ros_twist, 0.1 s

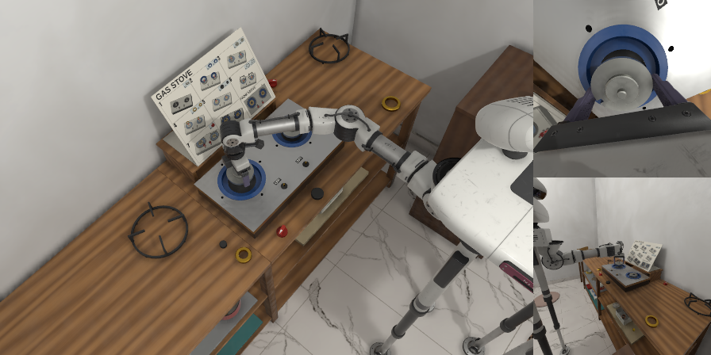R 830 285 926, -1 -1 -100, -97 26 0, 95. Base. Camera 89 754 2263, 42 -33 -85, -69 -72 -6

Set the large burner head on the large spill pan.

twist: {linear: {x: 0.004, y: 0.005, z: -0.022}, angular: {x: 0.00, y: 0.00, z: 0.00}}
gripper: {position: 0.086}
cmd_vel: {linear: {x: 0.000, y: 0.000}, angular: {z: 0.00}}
